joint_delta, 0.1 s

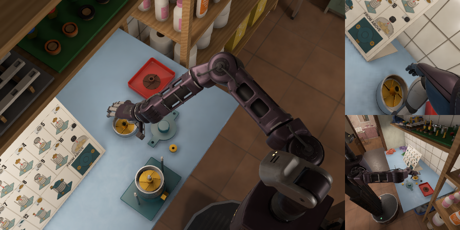R joints 91 25 -125 86 42 -38 84, 601 -61 49, 7 1 -100, 97 22 7, 81, tips 13 -24 95, 18 102 96, 3 103 97, -10 103 94, -24 99 76. Torso joints 682. Base. Camera 160 277 1305, 24 -33 -91, -81 -59 1

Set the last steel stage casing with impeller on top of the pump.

R497499502498495499504500t500500499i500500500m500501500r500500500l500501500 B500500500
